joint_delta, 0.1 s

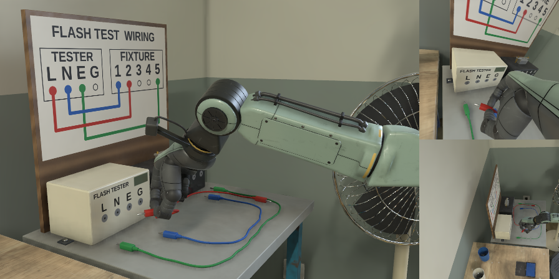R joints -55 -7 112 -23 -72 64, 395 351 943, 1 30 -95, 100 -4 0, 0, tips 22 43 128, 24 68 131, 8 54 76, -13 52 67. Torso joints 797. Base. Camera -323 498 1234, 93 -32 -20, -33 -94 0

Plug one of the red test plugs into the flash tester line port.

R442548443403413686500t501511495i502489494m500500500r500500500
